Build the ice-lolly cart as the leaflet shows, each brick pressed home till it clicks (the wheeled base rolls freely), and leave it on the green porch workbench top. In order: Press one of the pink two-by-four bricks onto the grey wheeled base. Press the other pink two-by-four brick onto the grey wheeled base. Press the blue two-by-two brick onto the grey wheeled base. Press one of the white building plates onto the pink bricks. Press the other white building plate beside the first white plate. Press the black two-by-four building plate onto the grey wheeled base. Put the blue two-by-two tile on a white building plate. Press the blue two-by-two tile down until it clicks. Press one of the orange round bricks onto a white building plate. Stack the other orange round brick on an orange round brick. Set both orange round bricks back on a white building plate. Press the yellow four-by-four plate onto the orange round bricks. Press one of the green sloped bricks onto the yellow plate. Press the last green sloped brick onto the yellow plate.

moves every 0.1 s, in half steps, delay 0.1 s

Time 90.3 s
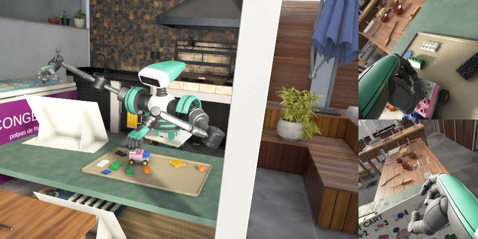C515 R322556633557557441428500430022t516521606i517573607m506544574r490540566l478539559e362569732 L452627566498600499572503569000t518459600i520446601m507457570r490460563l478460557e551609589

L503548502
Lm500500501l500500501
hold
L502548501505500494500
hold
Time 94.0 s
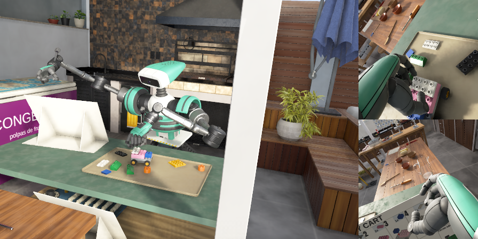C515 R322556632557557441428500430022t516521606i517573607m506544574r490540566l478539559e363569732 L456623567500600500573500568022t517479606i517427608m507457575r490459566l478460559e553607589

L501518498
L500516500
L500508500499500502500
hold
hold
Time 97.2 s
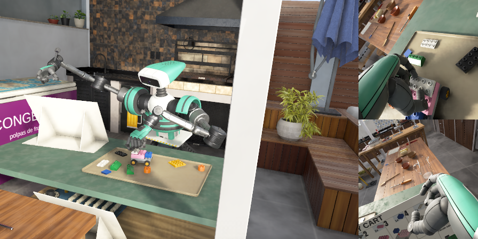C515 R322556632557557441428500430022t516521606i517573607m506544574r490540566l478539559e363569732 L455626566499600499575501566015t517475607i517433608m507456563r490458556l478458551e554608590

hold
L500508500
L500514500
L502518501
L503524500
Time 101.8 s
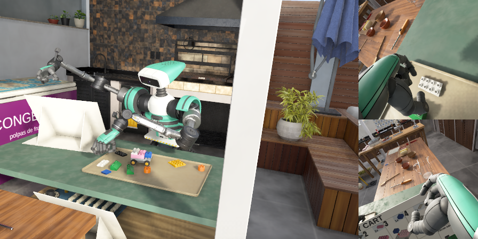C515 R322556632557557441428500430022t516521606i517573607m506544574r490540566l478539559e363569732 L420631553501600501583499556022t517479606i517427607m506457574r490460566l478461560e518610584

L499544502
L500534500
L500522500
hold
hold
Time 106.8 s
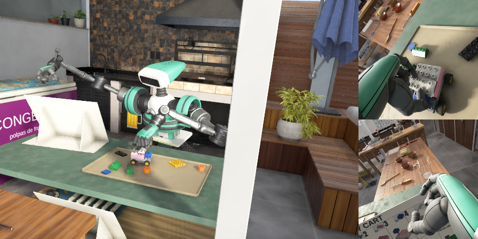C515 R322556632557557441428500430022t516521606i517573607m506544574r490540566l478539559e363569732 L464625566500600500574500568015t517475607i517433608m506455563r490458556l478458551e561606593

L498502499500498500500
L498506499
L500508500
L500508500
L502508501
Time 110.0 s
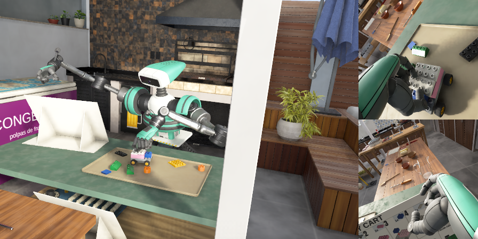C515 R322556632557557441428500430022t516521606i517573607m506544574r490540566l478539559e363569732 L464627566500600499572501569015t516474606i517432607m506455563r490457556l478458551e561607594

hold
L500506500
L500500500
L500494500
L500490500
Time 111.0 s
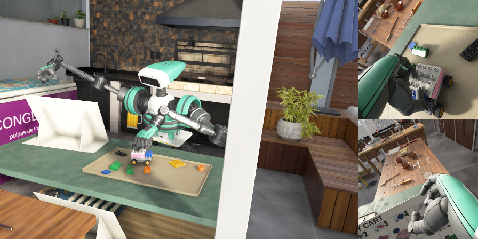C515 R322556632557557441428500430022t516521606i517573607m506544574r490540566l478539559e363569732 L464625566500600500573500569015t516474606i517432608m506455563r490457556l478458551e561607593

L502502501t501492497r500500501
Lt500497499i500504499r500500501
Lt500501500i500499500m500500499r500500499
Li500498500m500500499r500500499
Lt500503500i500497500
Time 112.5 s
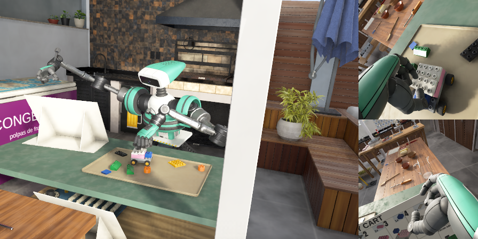C515 R322556632557557441428500430022t516521606i517573607m506544574r490540566l478539559e363569732 L465624566500600500572500569011t517472606i518435608m506457574r490460566l479461559e562606594

L500500500t500499500
Lt500498500i500503500
Lt500496500
Lt500499499i500502499
Lt501493497i502508496m500500498r500499498l500500498
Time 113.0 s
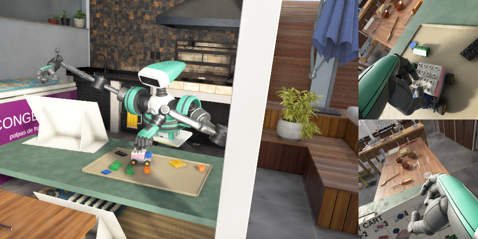C515 R322556632557557441428500430022t516521606i517573607m506544574r490540566l478539559e363569732 L465625566500600500573500569005t517469606i518439608m506457574r490460566l479461559e562606594

Lt500499500i500501500m500499500r500499500l500501500
Lt501494498i501506498m500500498r500500499l500500499
Lt500501502i499496502m500500501r500500501l500500501
hold
hold
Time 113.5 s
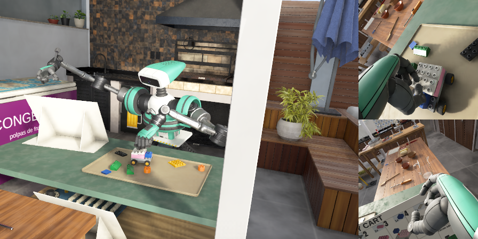C515 R322556632557557441428500430022t516521606i517573607m506544574r490540566l478539559e363569732 L465625566500600500573500569001t518465606i518441607m506457574r490460565l478461559e562606594

L497498500
L494500501
hold
hold
hold
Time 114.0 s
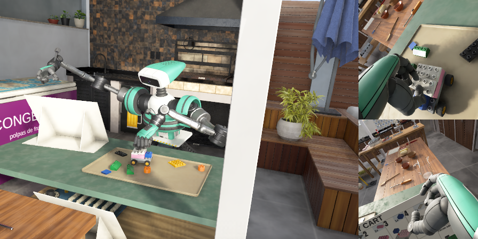C515 R322556632557557441428500430022t516521606i517573607m506544574r490540566l478539559e363569732 L464625566500600500573500569003t518466606i518440608m506457574r490460566l478461559e561606593

L502502501
L500508500
L500512500
L500514500
L502516501
L502522501
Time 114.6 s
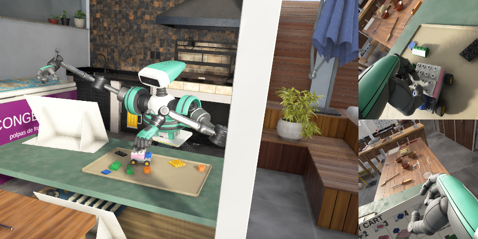C515 R322556632557557441428500430022t516521606i517573607m506544574r490540566l478539559e363569732 L464626566500600499572501569002t518466605i518440607m506457574r490460566l478461559e561607594

L500526500t500502501
L500530500i499499502
L500532500t499503502
L503532500t499501502
L503534500t500497501i500502501m500500499r500500499l501500499
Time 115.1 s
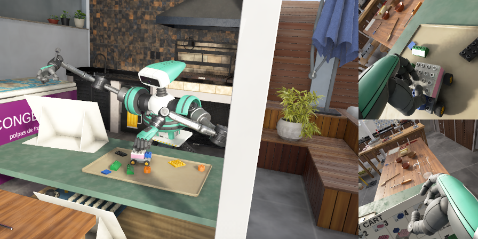C515 R322556632557557441428500430022t516521606i517573607m506544574r490540566l478539559e363569732 L463627566498600498572502569003t518466604i518440605m506457574r490460566l478461559e562607594

L503536500t501493499i501505499m500500497r500500497l501500497
Lt501489497i501509497
L502536501i501508498m500500497r500500497
Lt501496500i500504501m500500497r500500497l501499498
Lt501499502i500501503m500500497l501499498
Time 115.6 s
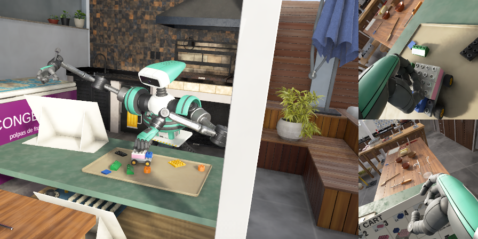C515 R322556632557557441428500430022t516521606i517573607m506544574r490540566l478539559e363569732 L464628565498600498572503569000t518458601i520445601m506456570r490460562l479461556e562607594

Lt500502503i499500504m500500497r500500497l500499498
Lt500504504i499499505m500500497r500500497l500500498
Lt500505504i499497505m500500497l500500498
Lt500506505m500500497r500499498l500499498
Li499496506m500499499l500499499
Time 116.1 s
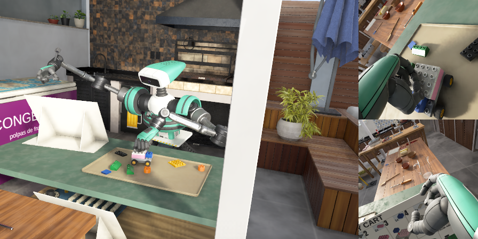C515 R322556632557557441428500430022t516521606i517573607m506544574r490540566l478539559e363569732 L464628565498600498572503569000t518459601i520446601m506456565r490459558l479460553e562607594

Lt500506505i499495506m500500501r500499501l500500501
L500502497500500500500t500507505m500500503r500500503l500501502
L500500500502500497500m500500504l500501503
L500500503504500495500m500500504r500500503l500501503
L497490510i499497502m500500503r500500503
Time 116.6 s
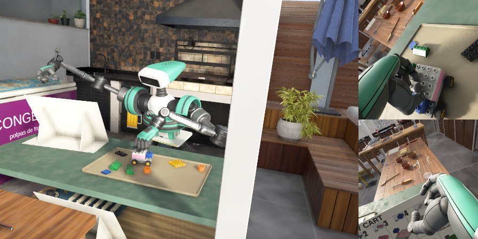C515 R322556632557557441428500430022t516521606i517573607m506544574r490540566l478539559e363569732 L464627565499600499572501569000t518463604i519443605m506456569r490459561l478460555e561607594

L491476513i499497502m500500502
L472474522500496500500t499504501i499496501m500500502l501500502
L452482532501492498500t499509502i499491501m500500502r500500502
L437498543501488498500t499512502i498488501m500500502
L431508549501488498500t499510500m500500502r500500502l500500502
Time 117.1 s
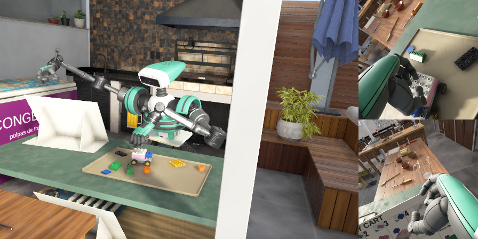C515 R322556632557557441428500430022t516521606i517573607m506544574r490540566l478539559e363569732 L455623572501600500569499573013t517473607i517433608m506456572r490459564l479461558e550609589

L431514549501488498500m500500502
L436514545501490498500i500498499r500501501
L445514539503490500500t500501500
L453514535503492500500
L459512530501492498500
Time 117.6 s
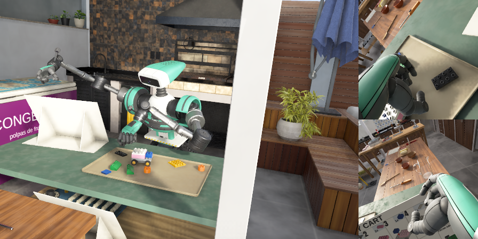C515 R322556632557557441428500430022t516521606i517573607m506544574r490540566l478539559e363569732 L440626582501600502562497579021t517478606i517427607m506456574r490460566l479461559e531613585

L465510524500494500500e458500497
L478506516
hold
hold
hold
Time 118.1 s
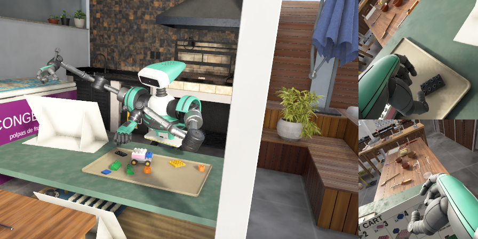C515 R322556632557557441428500430022t516521606i517573607m506544574r490540566l478539559e363569732 L435628586501600502560497580021t517478607i517427607m506456574r490460566l479461559e525613585

hold
L498520499497500500500
L498540496496498502500
L500550497
L501546498
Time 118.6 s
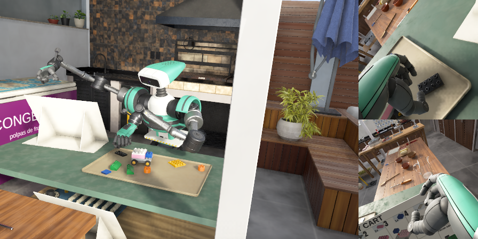C515 R322556632557557441428500430022t516521606i517573607m506544574r490540566l478539559e363569732 L435634585501600501559499581021t517478607i517427607m506456574r490460566l479461559e527615586

L500538500
L500530500
L500516500
hold
hold
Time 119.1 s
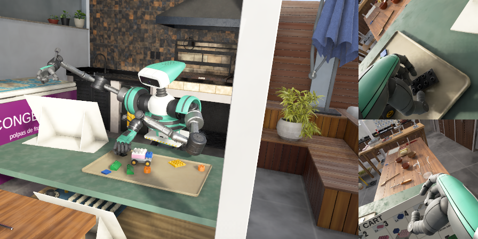C515 R322556632557557441428500430022t516521606i517573607m506544574r490540566l478539559e363569732 L435640585500600500559499581021t517478607i517427607m506456574r490460566l479461559e529618587

Lt500497500i500502500
Lt501495500i501505500
hold
Li500505501
Li500505501
Lt500499500i500505500
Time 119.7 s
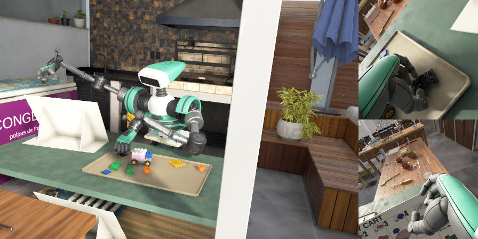C515 R322556632557557441428500430022t516521606i517573607m506544574r490540566l478539559e363569732 L435640585500600500559499581013t518473607i517434608m506456574r490460566l479461559e529618587

Lt500498500i500501500
Lt499500499i500502499
Lt500498498i501504498m500500498r500500498l500500498
Lm500500497r500500497
Lt500497499i501505498m500500497l501500497
Lt500496499m500500497r500500497
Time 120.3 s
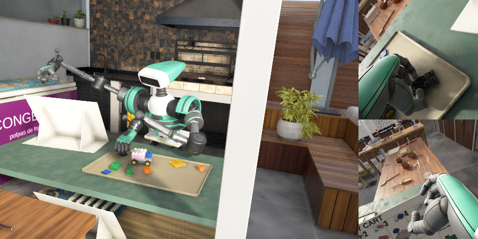C515 R322556632557557441428500430022t516521606i517573607m506544574r490540566l478539559e363569732 L435640585500600500559499581011t517473606i518437607m507456572r491460564l479461558e529618587

Lt500495499i501505499m500500497r500500497l501499498
Li501506498m500500497l500500498
L500502500t500495498i501507498m500500497r500500497l500500498
hold
Li501507497m500500497r499500497l500499498
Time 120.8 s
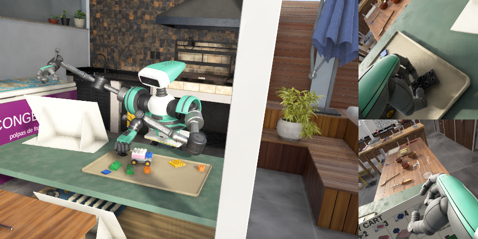C515 R322556632557557441428500430022t516521606i517573607m506544574r490540566l478539559e363569732 L435640585500600500559500581010t517472607i518436608m507456567r491460560l479460555e529618587

hold
L500496500m500500497r500499498l500499498
L500484500
L500464500
L500444500m500499499r499499499l500499499
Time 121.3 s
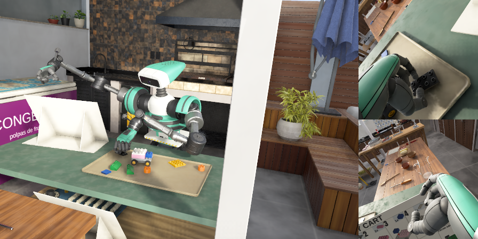C515 R322556632557557441428500430022t516521606i517573607m506544574r490540566l478539559e362569732 L435637585500600501559499581010t517472607i518436608m507456564r491459557l479459552e528617586

L512430494500508500500e503466490
L529424484500520500500
L551436473500534500500r500498499
L567464465500546500500
L576488459500552500500
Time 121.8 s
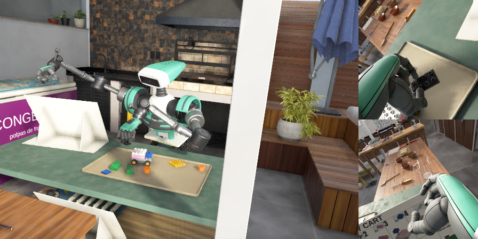C515 R322556632557557441428500430022t516521606i517573607m506544574r490540566l478539559e363569732 L444622581501600500574499567010t517472607i518436608m507455563r490457556l478458551e538610585

L579498458500554500500
L578498460500554500500
L576498459500554500500
L575498458499552502500
L571500460499548502500
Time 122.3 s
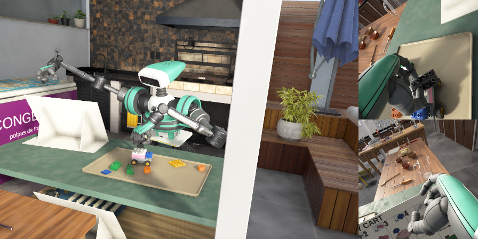C515 R322556632557557441428500430022t516521606i517573607m506544574r490540566l478539559e363569732 L463621570501600500597499526010t517472607i518436608m507455563r490457556l478458551e561607593

L565502465500542500500
L554506473500538500500
L540512479500530500500e519490511
L525518486501518498500
L513518492501508498500
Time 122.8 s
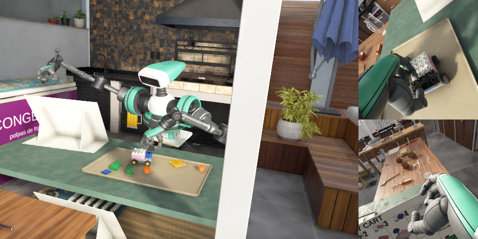C515 R322556632557557441428500430022t516521606i517573607m506544574r490540566l478539559e363569732 L475623564500600500600500497010t517472607i518436608m507455563r490457556l478458551e568605597

hold
hold
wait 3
L498500499
L498504499
L498506499
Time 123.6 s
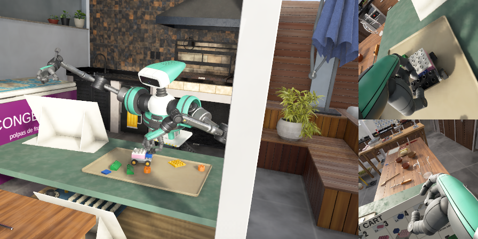C515 R322556632557557441428500430022t516521606i517573607m506544574r490540566l478539559e363569732 L476625563500600500600500496010t517472607i518436608m507455563r490457556l478458551e568605597

L500508500
L500508500
hold
hold
hold
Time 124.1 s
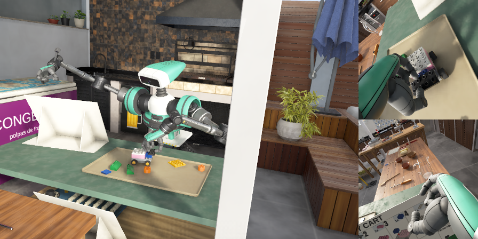C515 R322556632557557441428500430022t516521606i517573607m506544574r490540566l478539559e363569732 L475626563500600500600500496010t517472607i518437608m507455563r490457556l478458551e568606598

L500504503
L499510502500500497500
L499516502499500494500
L499518502
L499520502
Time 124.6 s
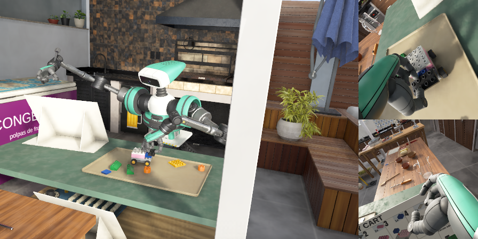C515 R322556632557557441428500430022t516521606i517573607m506544574r490540566l478539559e363569732 L475627563502600499600498497011t517472607i518437607m507455563r490457556l478458551e567606597

L502522501501500498500
L502524501
hold
L502524501
L503526500
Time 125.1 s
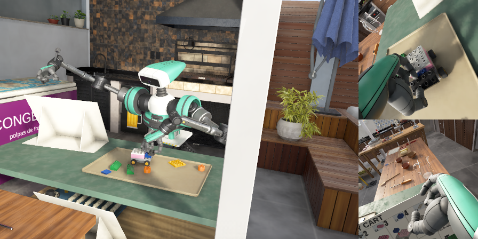C515 R322556632557557441428500430022t516521606i517573607m506544574r490540566l478539559e363569732 L475628563501600499600499497011t518472606i518436606m507455563r490457556l478458551e568606598

hold
hold
hold
hold
L501504498501500498500
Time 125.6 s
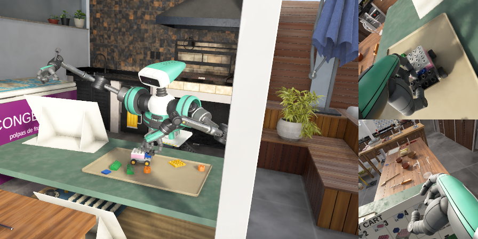C515 R322556632557557441428500430022t516521606i517573607m506544574r490540566l478539559e363569732 L475628563500600499600500497011t518472606i518436606m507455563r490457556l478458551e568606598

L503504500502500497500
L502498501
L502490501
L502488501
hold
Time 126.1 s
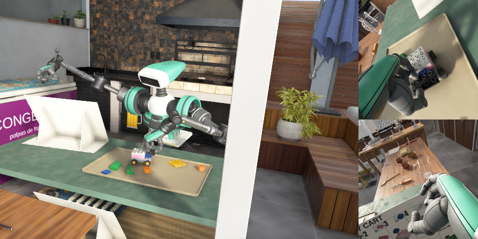C515 R322556632557557441428500430022t516521606i517573607m506544574r490540566l478539559e363569732 L475626563501600500600499497010t517471607i518436608m507455563r490457556l478458551e567606597

hold
L500500500
hold
hold
hold
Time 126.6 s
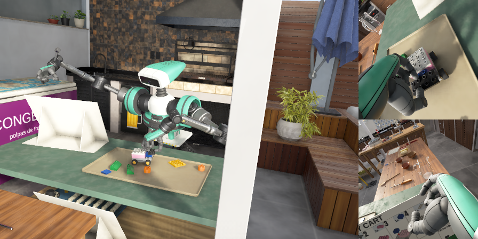C515 R322556632557557441428500430022t516521606i517573607m506544574r490540566l478539559e363569732 L475626563502600500600498497010t517471607i518436608m507455563r490457556l478458551e567606597

hold
L500502500
Lt500497498i501506497
L500502500t500499499i500502499
Lt500501500i500499500
Lt500502500i500498500
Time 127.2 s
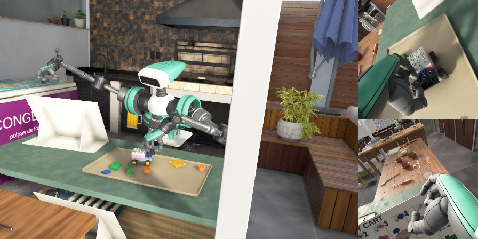C515 R322556632557557441428500430022t516521606i517573607m506544574r490540566l478539559e363569732 L475626563502600500600498497011t517472607i518436608m507455563r490457556l478458551e567606597

Lt500503500i500497500
Lt499505500i499495500m500501503r500502502l500501502
Lt499503500m500501506r500503503l500502504
Lt500501500r500502506l500501503
L500498500m500500506r500501504l501501505
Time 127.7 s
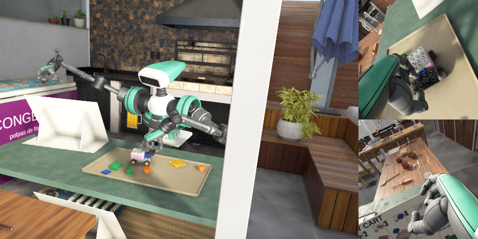C515 R322556632557557441428500430022t516521606i517573607m506544574r490540566l478539559e363569732 L475626563502600500600498497017t517476607i517431608m507456568r490460559l478460554e567606597

L494482495498502499500m500500506l501501504
L484468488498506499500t500502500i500497500r500500502l501501504
L460470474494514501500t499506500i499494500r500500502
L437486457492520501500r500500502
L416504442489526502500r500500502l500500501
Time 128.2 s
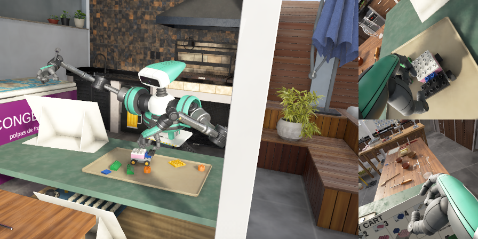C515 R322556632557557441428500430022t516521606i517573607m506544574r490540566l478539559e363569732 L468621558501600497599498489024t516480607i516426608m507456574r490460563l479461559e556608591

L405514434488530503500r500500502
L401518431486532505500r500500502
L406518435486530505500
L414516441486526505500
L423514447488524506500
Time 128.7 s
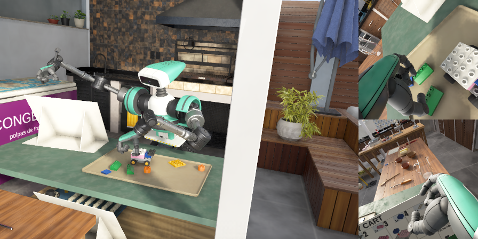C515 R322556632557557441428500430022t516521606i517573607m506544574r490540566l478539559e363569732 L445625542497599488593499464026t516481607i516425608m507456574r490460566l478461560e527608584

L432514451488522506500
L440512457491518506500
L451512462492514504500
L461508469493512503500
L478506482495508504500
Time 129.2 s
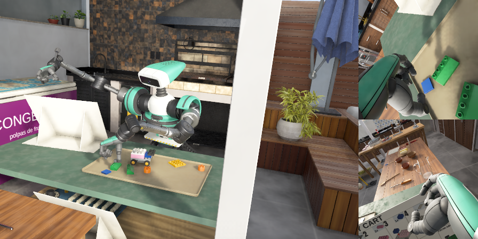C515 R322556632557557441428500430022t516521606i517573607m506544574r490540566l478539559e363569732 L430629531491598483586499450026t516482607i516425608m507456574r490460566l478461560e507600584

hold
L501500498
hold
hold
L494518501
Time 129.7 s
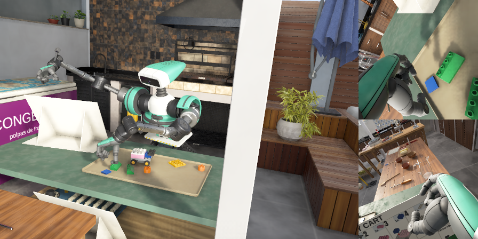C515 R322556632557557441428500430022t516521606i517573607m506544574r490540566l478539559e363569732 L429629531489598482586500448026t516482607i516425608m507456574r490460566l478461560e505600585

L493538500500498500500
L493550500
L497546500
L499538502
L500528500
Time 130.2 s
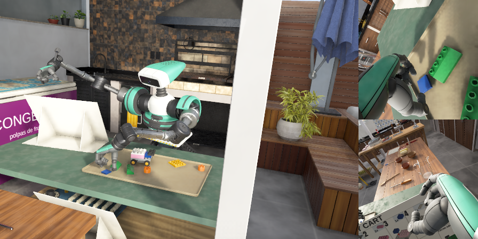C515 R322556632557557441428500430022t516521606i517573607m506544574r490540566l478539559e363569732 L428639531490598482586500449026t516482607i516425608m507456574r490460566l478461560e505605585

L500516500
hold
hold
Lt500497500i500503500
Lt501495500i501505500
Li501505500
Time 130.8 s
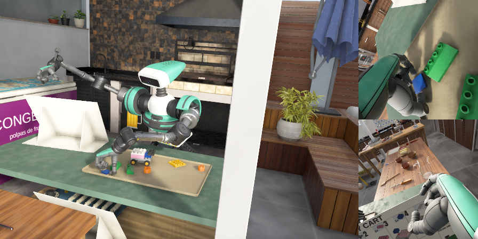C515 R322556632557557441428500430022t516521606i517573607m506544574r490540566l478539559e363569732 L428641531490598482586500449024t516480607i516426608m507456574r490460566l478461560e505606586

Li501505500
Li500505500
Li500505500
Lt500497500i500505500
Lt500500499i500501499
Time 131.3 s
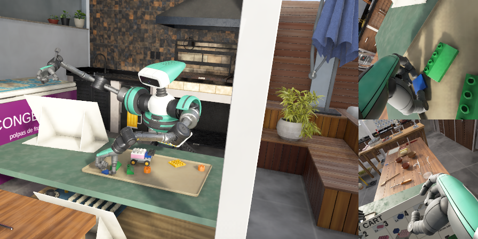C515 R322556632557557441428500430022t516521606i517573607m506544574r490540566l478539559e363569732 L428641531490598482586500449016t517477607i517434608m507456574r490460566l478461560e505606586

Lt500497498i501504498m500500499r500500499l500500499
Lm500500498l500500498
Lt500495499i501505499r500499498
Li501506498m500500498r500499498l501499498
Lt500495498i501507497m500500498r500499498
Lt500494498i501508497m500500498r500500498l501499498
Lm500500498
Lt500493497i501509496r500500498
L500494500
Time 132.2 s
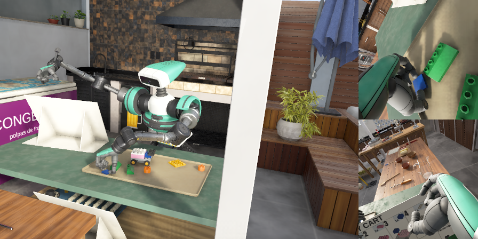C515 R322556632557557441428500430022t516521606i517573607m506544574r490540566l478539559e363569732 L428641531490598482586500449015t517475607i517433608m507456569r490459562l479460556e505606586

L500484500t501492497i502510496m500500499l500500499
L500466500t501491496i502511495m500500498e502478497
L500448500
L506432505500498500500t500490496i502512495r500499499l500500499
L511422515500496500500
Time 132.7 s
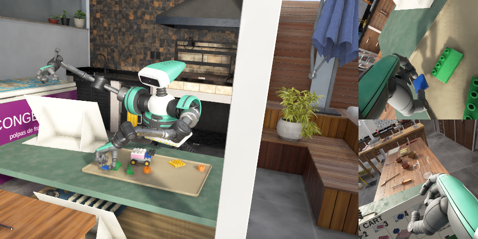C515 R322556632557557441428500430022t516521606i517573607m506544574r490540566l478539559e363569732 L428632531490598482586500449015t518475607i517433608m507456567r490459561l479460555e505601585

L523428529500490500500t500488495i502513494m500500499r500499498
L538450547500482500500
L552476562501474498500t500487494i503514493l500499499
L561490573503470500500
L563496580503470500500t500486494i503515492m500499499r499500499e613532510
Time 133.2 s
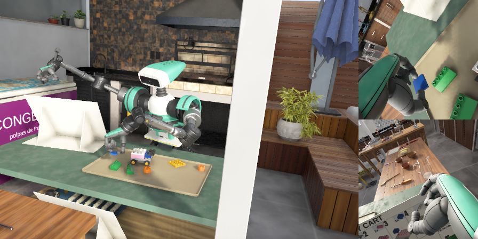C515 R322556632557557441428500430022t516521606i517573607m506544574r490540566l478539559e363569732 L438621543493598480594499465015t518475607i518434609m507456567r490458559l478459553e525607583

L560500580502472501500e605520514
L557502575503474500500t500485493i502517491m500499498l500500499
L550502563503476500500t501484493i503517491r500499499
L543504556503478500500
L536506546501482498500t501482492i504518490m500500499r500499499
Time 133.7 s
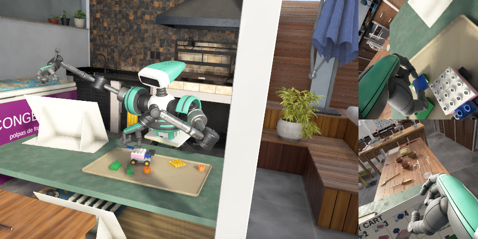C515 R322556632557557441428500430022t516521606i517573607m506544574r490540566l478539559e363569732 L451621560497598479599500486016t518475607i518434609m507455564r490457558l478459552e547610588

L531510539501484498500
L520514527t501481491i502519489m500500499r500500499l500499499
L513518517502494501500
L505514506
hold
